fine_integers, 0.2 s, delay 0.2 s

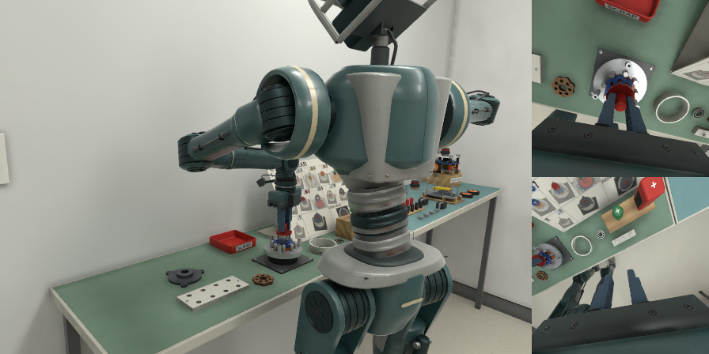R 337 -329 326, 0 0 -100, 1 -100 0, 26. L 365 12 113, 0 -1 -100, 32 -95 1, 18. Base. Camera -599 629 503, 85 -48 -20, -49 -87 2
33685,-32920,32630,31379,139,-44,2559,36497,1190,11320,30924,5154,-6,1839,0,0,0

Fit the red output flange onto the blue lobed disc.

33650,-32926,32602,31379,137,-45,2559,36491,1292,10049,30924,5154,-3,47,-3,-5,0
